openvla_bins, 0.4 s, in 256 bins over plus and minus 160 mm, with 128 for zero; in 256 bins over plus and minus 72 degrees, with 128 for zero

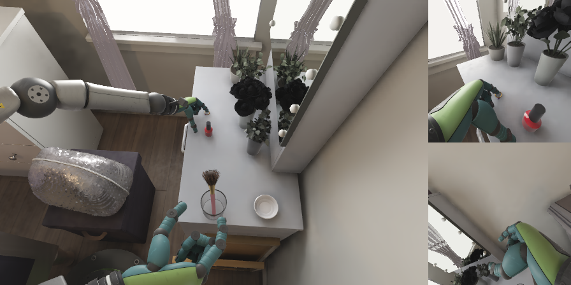R -21 118 388, 33 -65 68, 94 31 -15, 34, tips 15 13 124, 15 80 125, 6 44 74, -10 40 66, -21 39 59. L -52 -96 984, 50 60 63, -37 80 -47, 68, tips 15 12 123, 15 -97 126, 6 -44 74, -10 -40 66, -21 -39 59. Camera 824, 2 -49 -87

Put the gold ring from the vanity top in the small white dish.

128 128 128 128 128 128 89 128 128 128 128 128 128 128 128 128 128 128 128 128 128 128 125 128 129 124 127 123 180 128 128 128 128 126 127 128 128 128 128 128 128 128 128 128
